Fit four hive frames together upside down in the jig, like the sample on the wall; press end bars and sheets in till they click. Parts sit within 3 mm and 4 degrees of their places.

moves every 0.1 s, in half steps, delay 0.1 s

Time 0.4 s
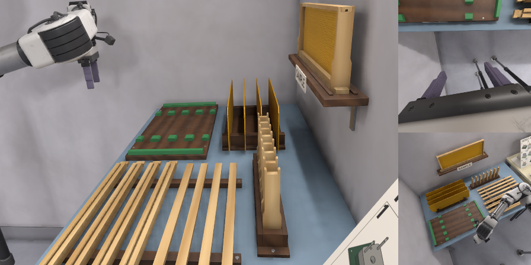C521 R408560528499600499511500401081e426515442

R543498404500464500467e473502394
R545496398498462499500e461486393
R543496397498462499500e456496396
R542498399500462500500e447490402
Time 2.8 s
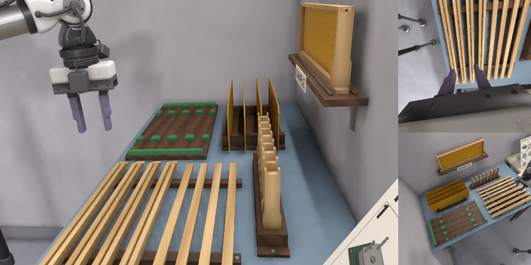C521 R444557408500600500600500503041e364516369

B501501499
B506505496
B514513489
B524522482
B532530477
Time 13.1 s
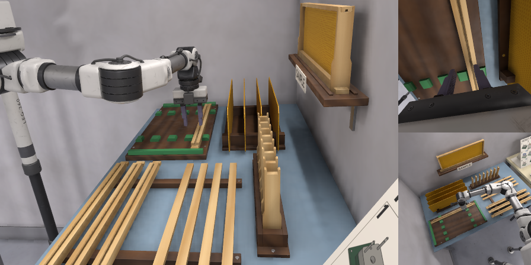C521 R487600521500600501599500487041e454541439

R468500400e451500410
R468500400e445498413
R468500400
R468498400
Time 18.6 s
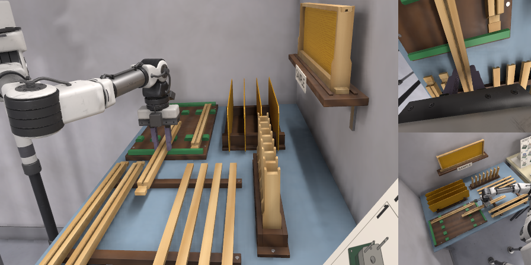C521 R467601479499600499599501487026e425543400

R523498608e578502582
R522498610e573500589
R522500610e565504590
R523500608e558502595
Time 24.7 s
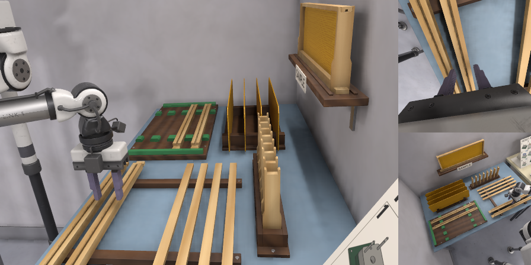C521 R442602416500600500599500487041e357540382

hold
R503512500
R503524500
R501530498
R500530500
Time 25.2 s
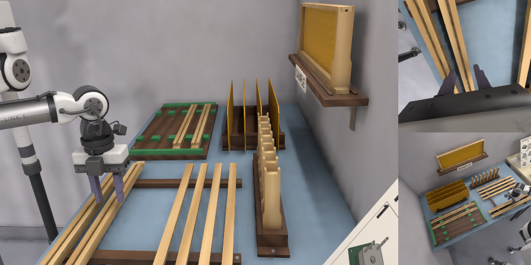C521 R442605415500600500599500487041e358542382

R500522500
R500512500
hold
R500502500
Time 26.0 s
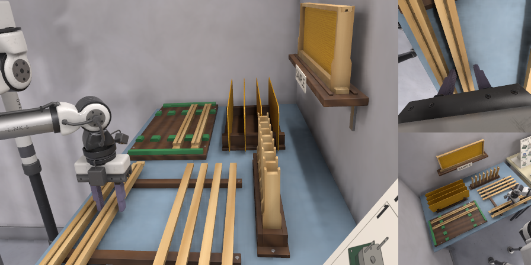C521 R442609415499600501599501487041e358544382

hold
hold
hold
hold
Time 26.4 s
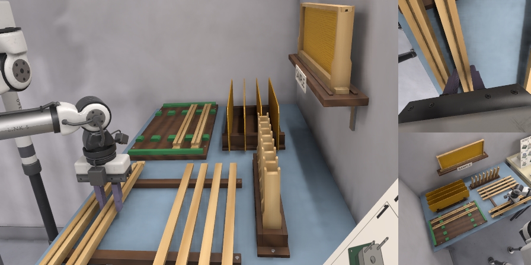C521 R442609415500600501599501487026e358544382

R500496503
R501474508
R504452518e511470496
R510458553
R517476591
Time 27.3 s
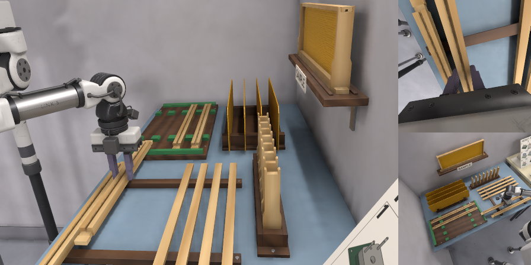C521 R446601439499600500599501487026e376541381

R521498611e613510526
R521500611e616510536
R520500609e613508543
R520500609e613508556
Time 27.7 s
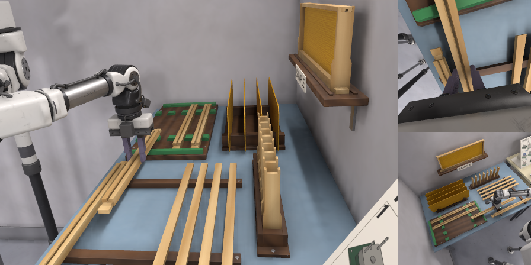C521 R451601463499600500599501487026e401543387

R520500609e610508566
R519500610e604506572
R519498610
R520498609
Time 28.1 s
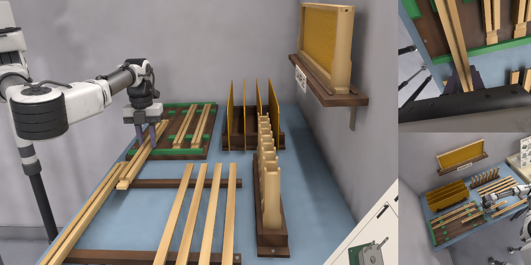C521 R455601487499600499599501487026e426544401

R520498609
R520500609e573500596
R520500609e565496600
R520500609e555502600
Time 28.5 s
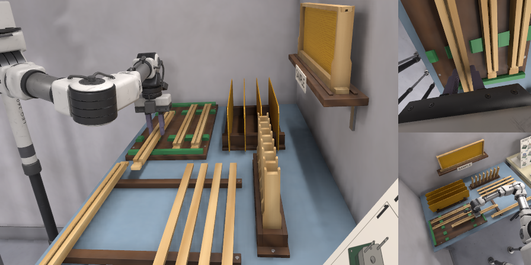C521 R459601511499600499599501487026e444546422

R520500609e546502601
R520498609e540498603
R520498606e531498604
R519502600e523496598
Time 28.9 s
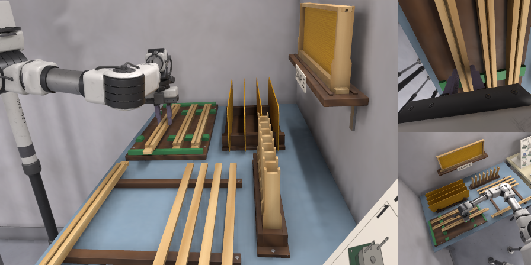C521 R463601535499600499599501487026e455545445

R515512579
R513520552
R509514524
hold
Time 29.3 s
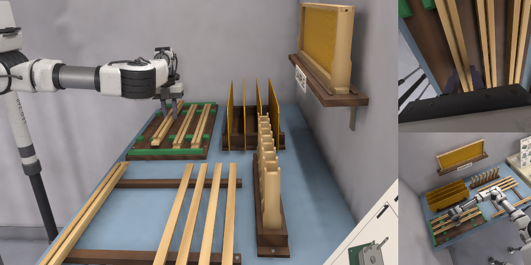C521 R466603553499600499599501487026e459546462

hold
hold
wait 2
R498502499
R498506496
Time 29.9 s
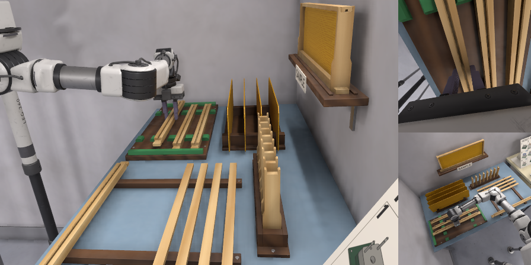C521 R467604553499600500599501487026e459546463

R498514496
R500520497
R500518500
R500514500
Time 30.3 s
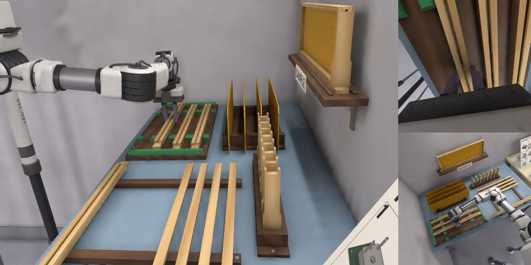C521 R466607553499600500599501487026e458548462

R500510500
R500506500500500500515
R500504500
hold
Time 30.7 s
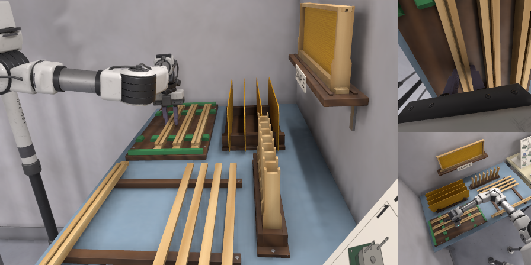C521 R466609553499600500599501487026e458549462

hold
hold
hold
R500494500
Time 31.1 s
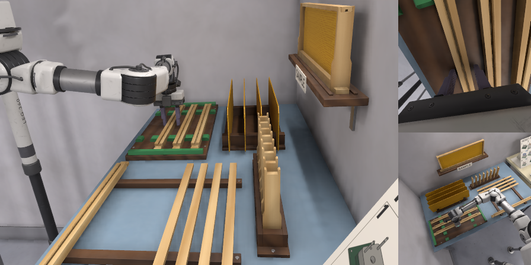C521 R466610553499600500599501487041e458550462

R501474496
R498454486e502474484
R496456452e496478452
R496472419e488488420
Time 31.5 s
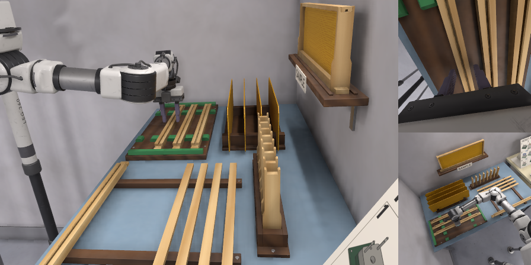C521 R466604551499600500599501487041e458547461

R494488402e478498403
R492496396e471500400
R490500394e463498397
R489500396e456498399
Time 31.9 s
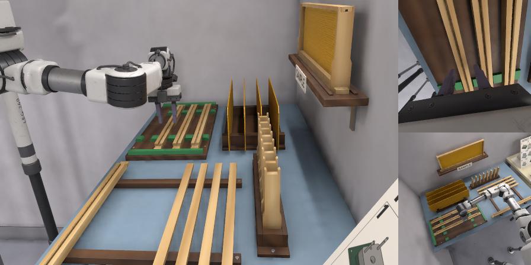C521 R465600531500600500599500487041e454545441

R486498396e450500404
R486498396e443500406
R483500397e437500412
R482498398e430496414
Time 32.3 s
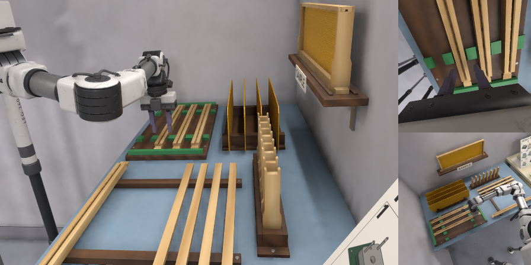C521 R462600508500600500599500487041e443545420

R480498397e422496418
R479498396e415494423
R475500398e409492428
R474500399
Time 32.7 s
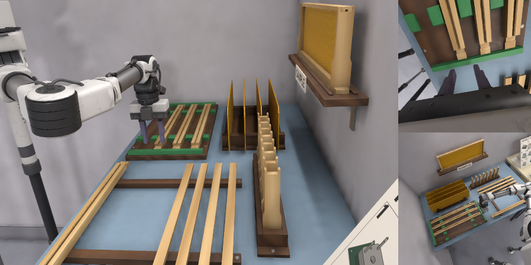C521 R458600486500600500599500487041e426545401

R471498400
R468498400
R467498402
R465500401
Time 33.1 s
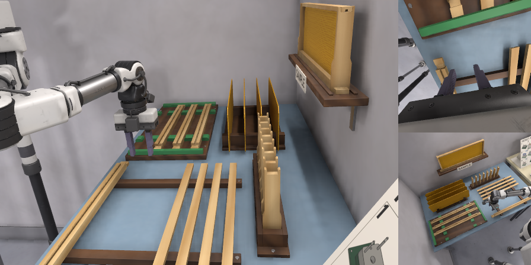C521 R452600464500600500599500487041e402544387

R461500403e381488472
R458498403e381484482
R454498405
R452500408
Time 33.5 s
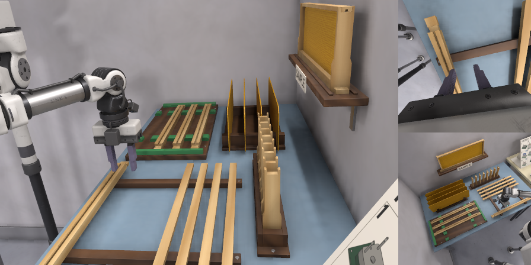C521 R444599442500600501599500487041e376542381

R449500411
R450502417
R461510435
R474518458
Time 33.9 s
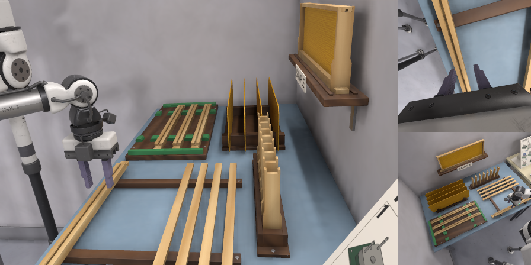C521 R433599423500600501599500487041e351541383

R487514480
hold
R500500500
R500500500
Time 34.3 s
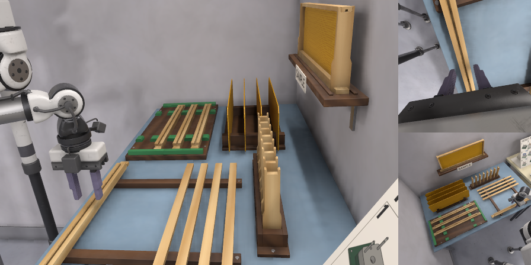C521 R429602417500600501599500487041e345542384

R500502500
R501512498
R501522498497500500500
R501530498
R500532500500500500500
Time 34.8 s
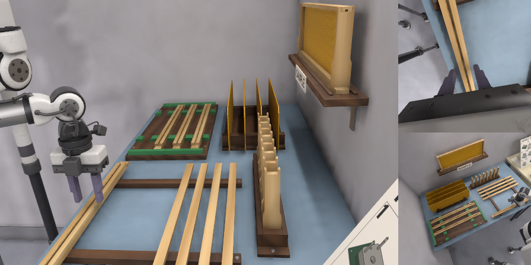C521 R429604417500600500599500487041e345543384

R500524500
R500512500
hold
hold
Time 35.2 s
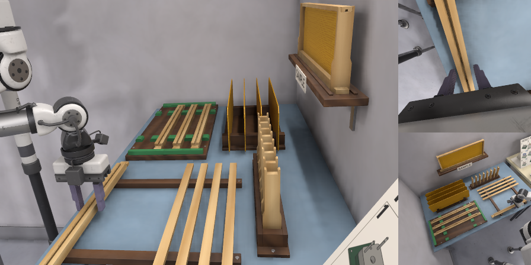C521 R430610417500600500599500487041e345546385

R500500500500500500460
hold
hold
hold
hold
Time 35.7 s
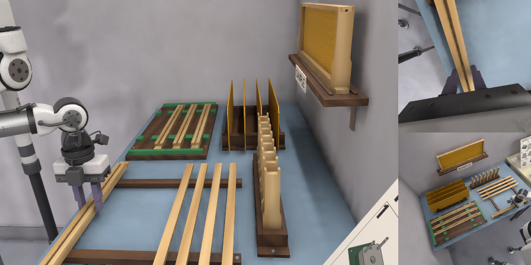C521 R430610417500600500599500487026e345546385

hold
R502496501
R506476509e509486494
R512458524e523476490
R527462551e557482485
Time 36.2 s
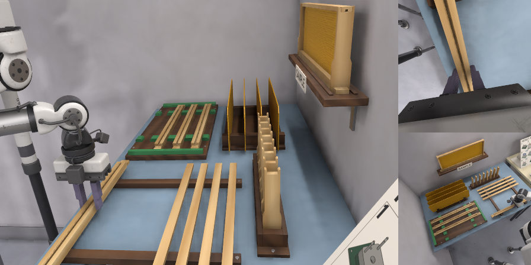C521 R430608417500600500599500487026e346545384

R542476577
R547488591
R544492597
R543494596
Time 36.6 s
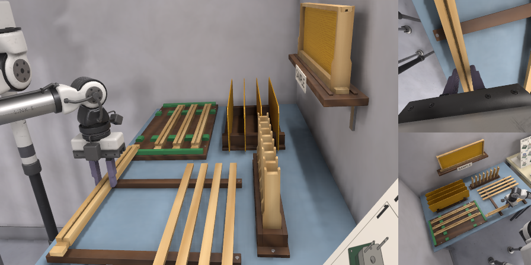C521 R438602432499600499599501487026e363543381

R542498597e618506510
R540500599e619504518
R538500599e618508527
R533500598e613510536
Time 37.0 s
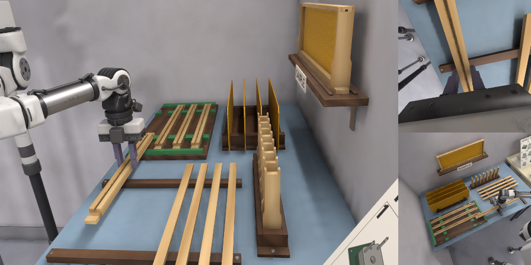C521 R447601454499600499599501487026e390544383

R530500599e610510546
R528498602e607510554
R525498602e601506559
R522500603503500500500e593504566
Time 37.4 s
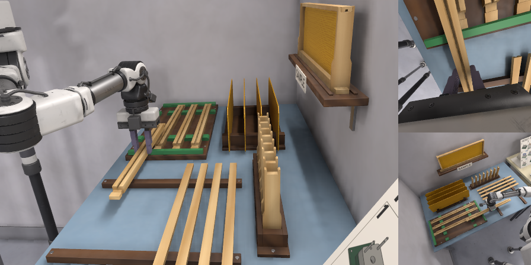C521 R453601476499600499599501487026e415546394

R520500603
R514500604
R511500604
R508498604e569502588
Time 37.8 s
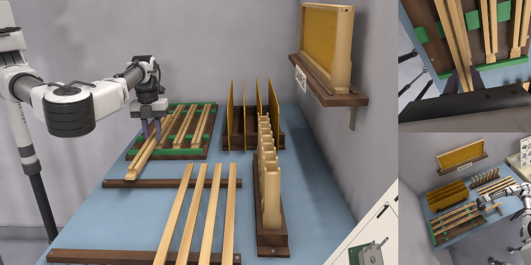C521 R457601498499600499599501487026e435548411

R504498604e563496593
R498498604e556496595
R494500604e547500596
R490500603e539504597
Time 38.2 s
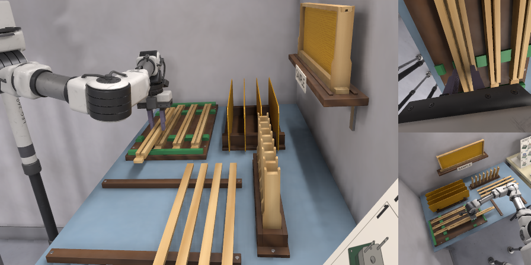C521 R458601521499600499599501487026e450548431

R485500602e532502600
R481500601e526498598
R478502594e518500595
R481510571e509506570
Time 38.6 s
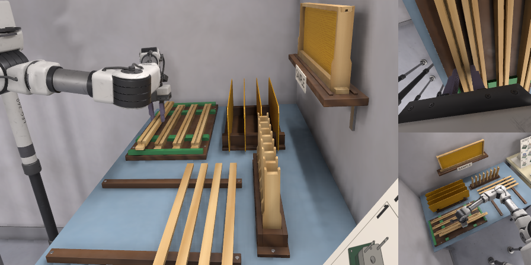C521 R455601544499600499599501487026e457548453

R485518546e503510545
R493514522
R498506506
hold
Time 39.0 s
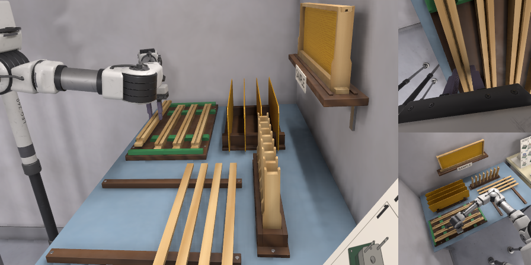C521 R451604555499600499599501487026e458549465

hold
R501502496
R500506493
R499514494500498500500
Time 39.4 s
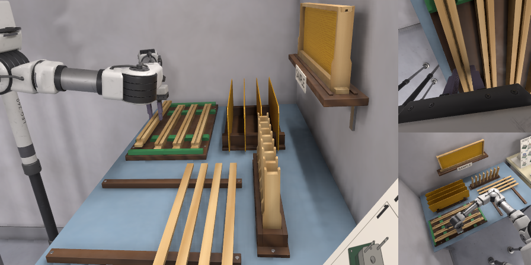C521 R452604555499600500599501487026e458549464

R500520497
R500520500
R500516500
R502512501
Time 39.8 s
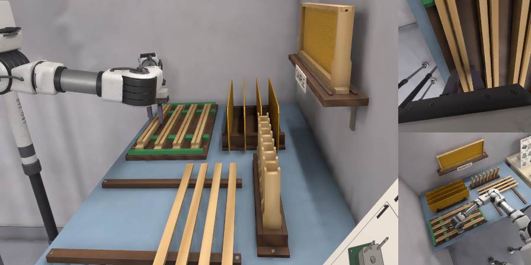C521 R451608554499600499599501488026e458551464

R501512498500500500515
hold
hold
hold
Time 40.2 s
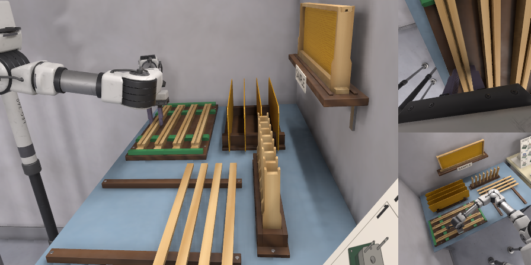C521 R451609554499600500599501488030e458552464

R500496500500500500483
R502472497
R509448492500502500500
R529442469500508500500e502466474
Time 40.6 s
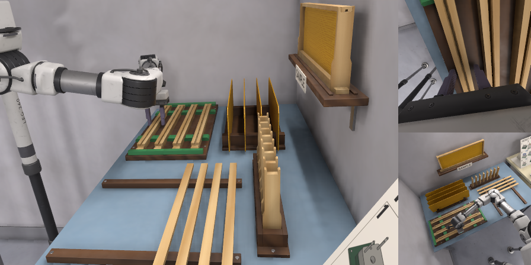C521 R452607554499600499599501488041e458551463

R550450448500516500500e499466449
R560460438500528500500
R561468433500534500500
R561470433500536500500
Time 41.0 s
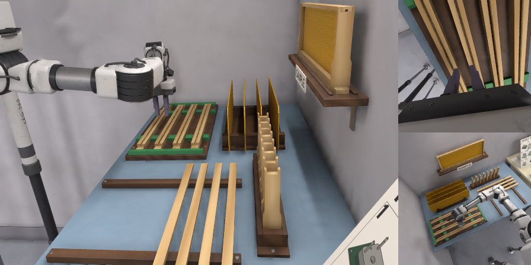C521 R461596544499600500597501475024e458545454

R562470434500538500500
R562470434500538500500
R562472434500538500500e487478458
R562470434498538499500
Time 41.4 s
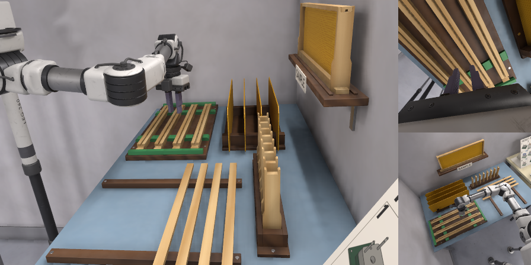C521 R475590530499600500586501449024e455543442

R560470435498536499500
R560472435500536500500
R562470434500538500500
R562470434500538500500
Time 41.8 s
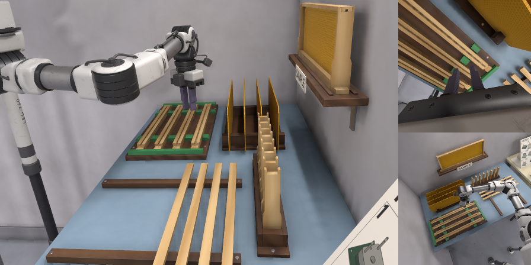C521 R488583516499600500569501427024e452539434

R561470433500538500500
R561472433498536499500e492474481
R562472434498536499500e494474488
R561476436500538500500
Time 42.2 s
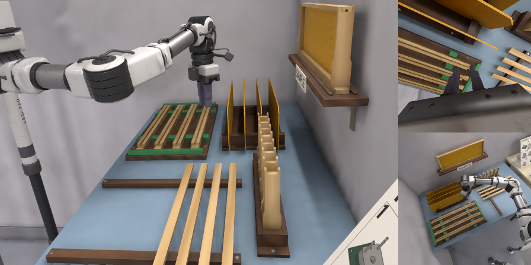C521 R502577501499600500545501411024e450536429

R561480433500538500500
R561482433498536499500e500480500
R562484434498536499500e499476502
R560484435500538497500e506486509
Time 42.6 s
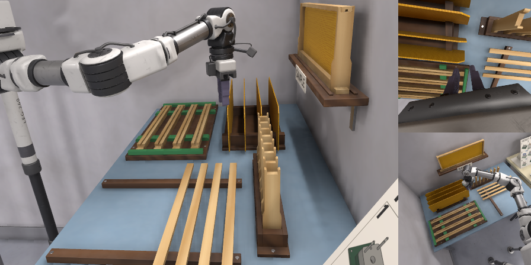C521 R516572487499600500518501402024e449532428

R561484433500536497500e508484513
R564484433500528500500
R562484434500520500500
R550500445498512499500
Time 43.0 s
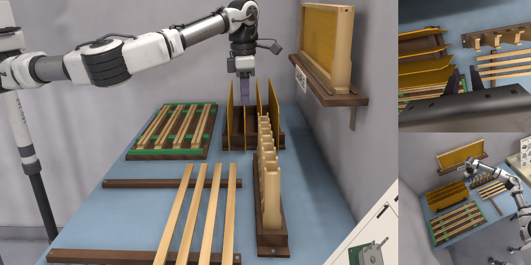C521 R529568473499600501492501400024e451528432

R536512459
R519512479
R506504495
hold
